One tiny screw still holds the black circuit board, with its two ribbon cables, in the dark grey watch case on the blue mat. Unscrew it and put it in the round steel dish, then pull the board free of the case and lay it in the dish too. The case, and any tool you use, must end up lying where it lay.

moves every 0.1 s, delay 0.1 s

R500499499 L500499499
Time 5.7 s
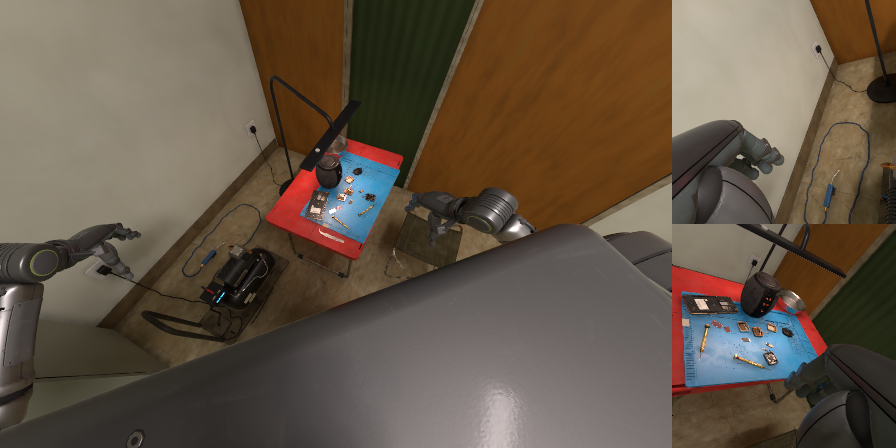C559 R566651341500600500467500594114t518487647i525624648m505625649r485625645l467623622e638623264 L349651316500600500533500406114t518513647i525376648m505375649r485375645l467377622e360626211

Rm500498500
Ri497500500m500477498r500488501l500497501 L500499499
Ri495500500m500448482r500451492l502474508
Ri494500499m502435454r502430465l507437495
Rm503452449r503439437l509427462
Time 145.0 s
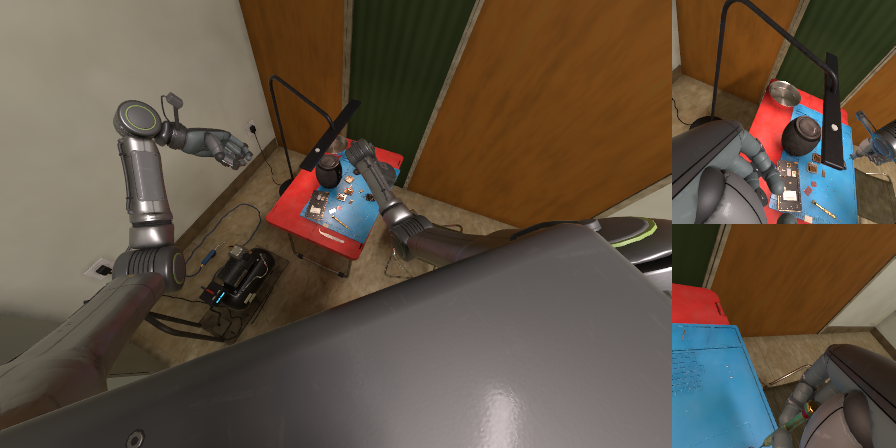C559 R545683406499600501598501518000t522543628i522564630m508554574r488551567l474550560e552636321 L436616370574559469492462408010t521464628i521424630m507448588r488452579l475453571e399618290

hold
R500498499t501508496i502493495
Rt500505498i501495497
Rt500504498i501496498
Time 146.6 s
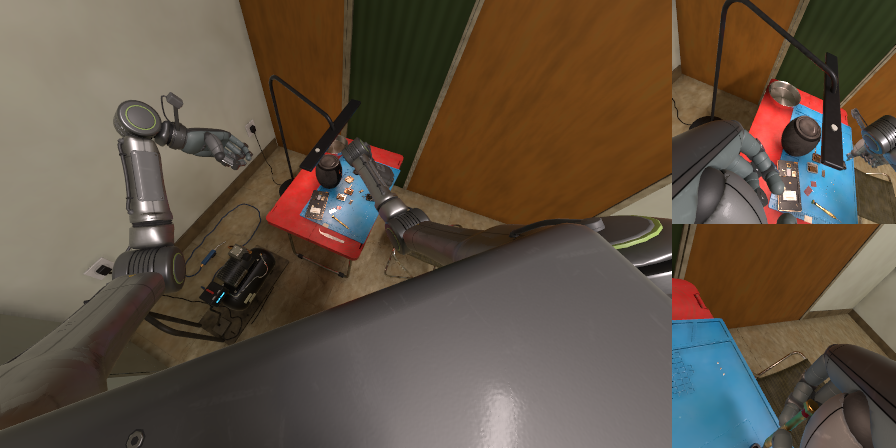C559 R544686406500600500600500508000t522543628i522565630m508554574r488551567l474550560e549634324 L436616370574559469492462408010t521464628i521424630m507448588r488452579l475453571e399618290

hold
R500501499
hold
hold
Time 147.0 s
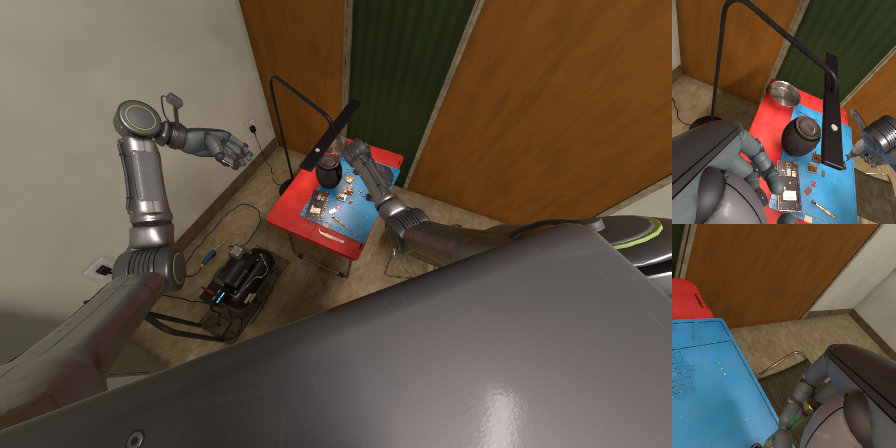C559 R544686406500600500600500508000t522543628i522565630m508554574r488551567l474550560e549634324 L436616370574559469492462408010t521464628i521424630m507448588r488452579l475453571e399618290

R500501499t500505498i501495497
Ri501494497
Rt500507497i501493496
Rt500508497
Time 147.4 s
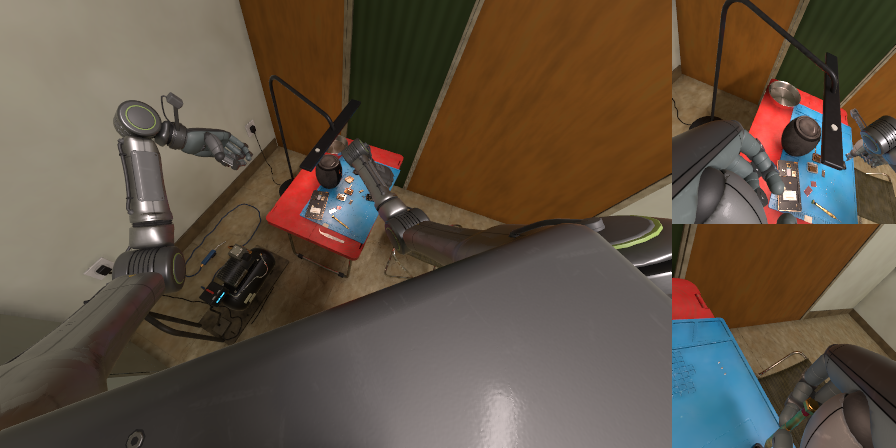C559 R544686406500600500600500508000t522543628i522565629m508554574r488551567l474550560e549634324 L436616371574559469492462408010t521464628i521424630m507448588r488452579l475453571e399618290

Ri501492495
Rt501510496i502491495
hold
hold
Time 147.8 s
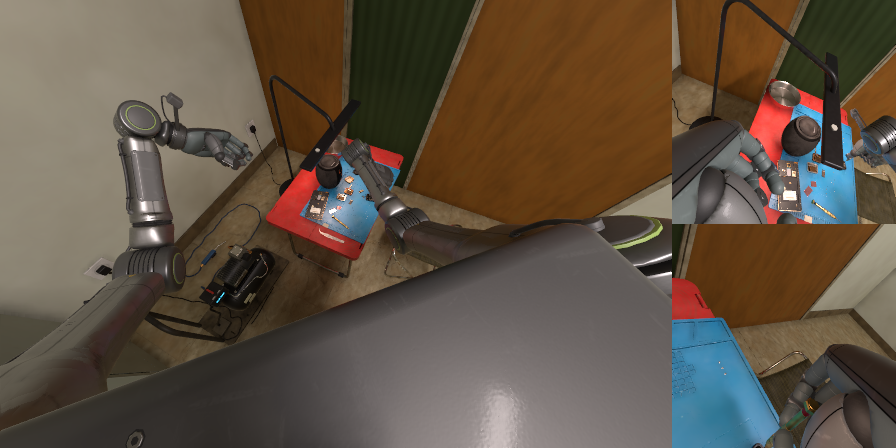C559 R544686406500600500600500508000t521543628i522565629m508554574r488551567l474550560e549634324 L436616371574559469492462408010t521464628i521424630m507448588r488452579l475453571e399618290

hold
hold
hold
hold
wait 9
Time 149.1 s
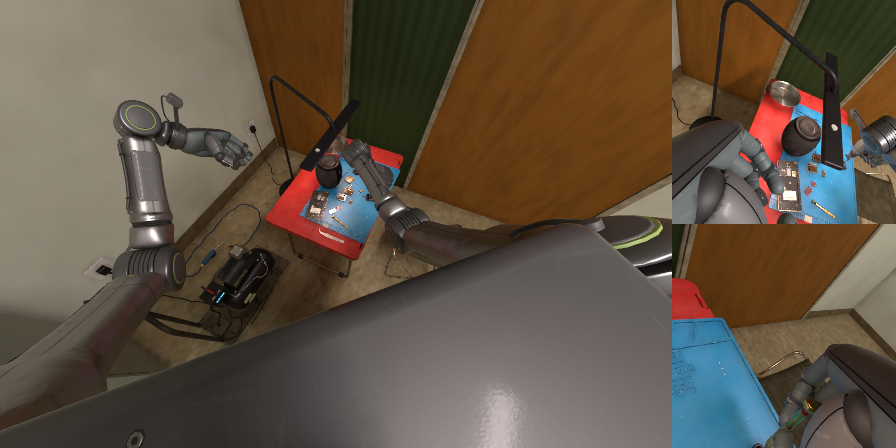C559 R544686406500600500600500508000t521543628i523565629m508554574r488551567l474550560e549634324 L436616371574559469492462408010t521464628i521424630m507448588r488452579l475453571e399618290

hold
hold
hold
hold
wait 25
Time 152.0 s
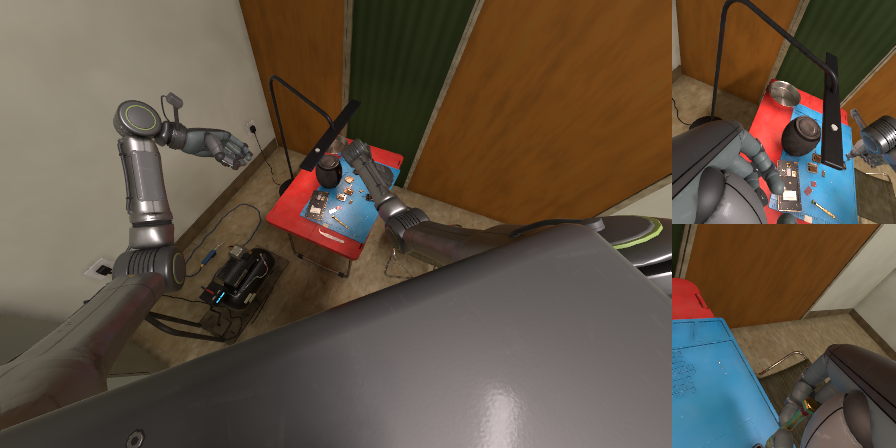C559 R544686406500600500600500508000t521543628i523565629m508554574r488551567l474550560e549634324 L436616371574559469492462408010t521464628i521424630m507448588r488452579l475453571e399618290

hold
hold
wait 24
R500499498
R501497499
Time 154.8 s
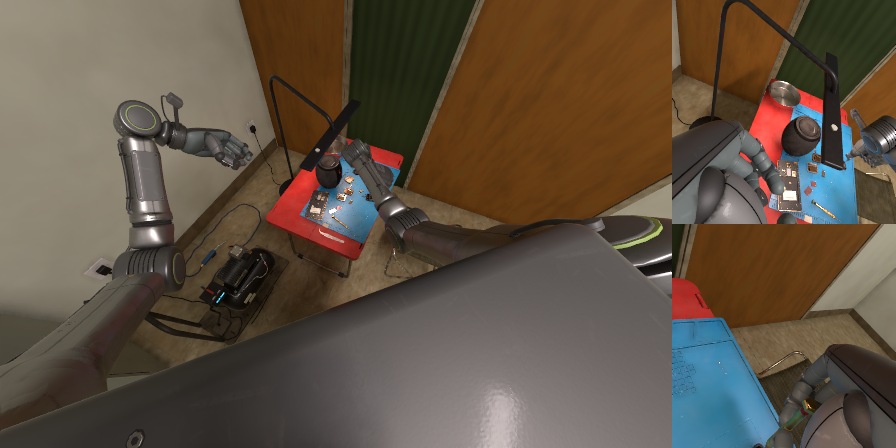C559 R544686406500600500600500508000t521543628i523565629m508554574r488551567l474550560e549634324 L436616371574559469492462408010t521464628i521424630m507448588r488452579l475453571e399618290

R501497500
R502496501t501508496i501493496
Rt501505498i500495498
Rt501504498i500496498
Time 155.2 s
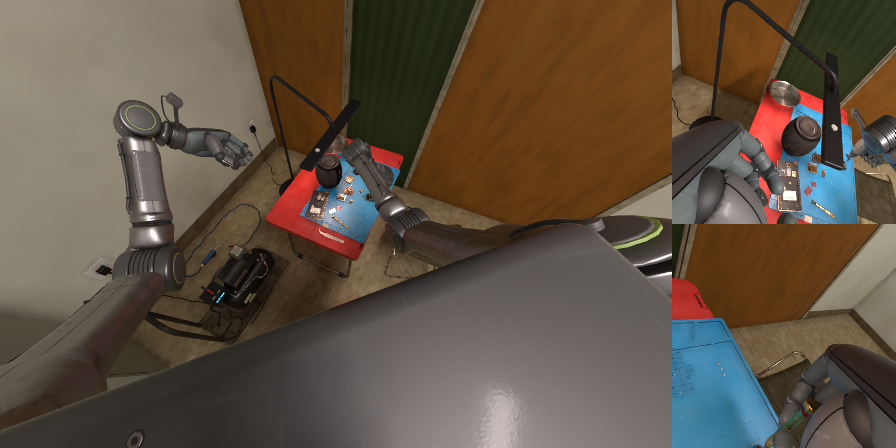C559 R544686406500600500600500508000t521543628i523565630m508554574r488551567l474550560e549634324 L436616370574559469492462408010t521464628i521424630m507448588r488452579l475453571e399618290

R500498500
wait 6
R500499498
R500500498
hold
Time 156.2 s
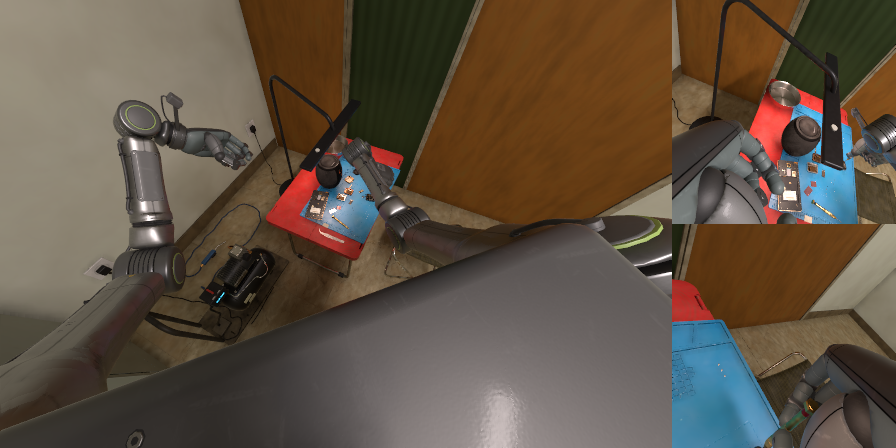C559 R544685406500600500600500508000t522543628i522565630m508554574r488551567l474550560e549633324 L436616370574559469492462408010t521464628i521424630m507448588r488452579l475453571e399618290

R500501499
hold
R500501500
R500502499
hold
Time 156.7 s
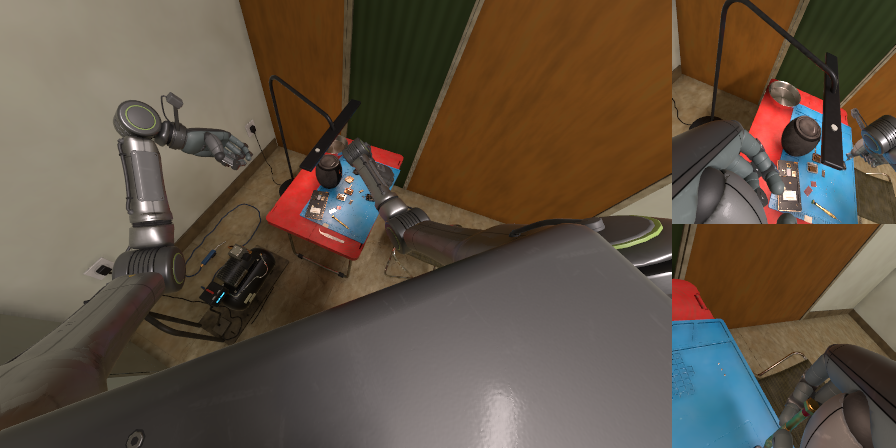C559 R544686406500600500600500508000t522543628i522565630m508554574r488551567l474550560e549633324 L436616370574559469492462408010t521464628i521424630m507448588r488452579l475453571e399618290

R500499499t500505498i501495498
Rt500506498
hold
hold
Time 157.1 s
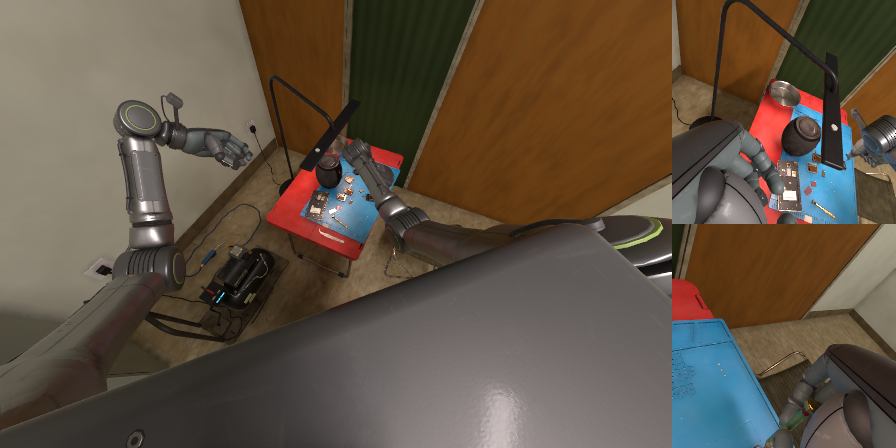C559 R544686406500600500600500508000t521543628i522565630m508554574r488551567l474550560e549633324 L436616371574559469492462408010t521464628i521424630m507448588r488452579l475453571e399618290

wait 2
R501499499500498500500
R500500500500489500500
R500500500500479500500
R499501501500470500500i501494497
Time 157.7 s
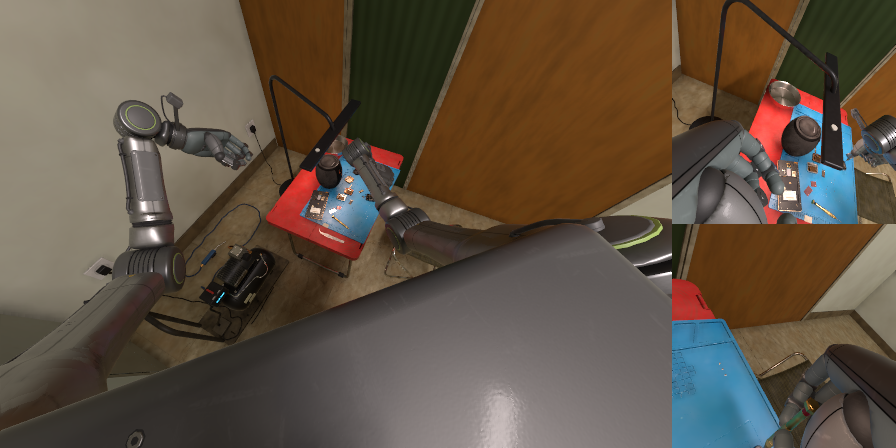C559 R544686406500600500599500510000t521543628i522565630m508554574r488551567l474550560e550634324 L436616370574559469492462408010t521464628i521424630m507448588r488452579l475453571e399618290

R499501501500466500500t500507496i501493496
R499501501500464500500t501508496i502492496
R499500500501463500500t501509496i502491496
R499501500501463500500i502491495
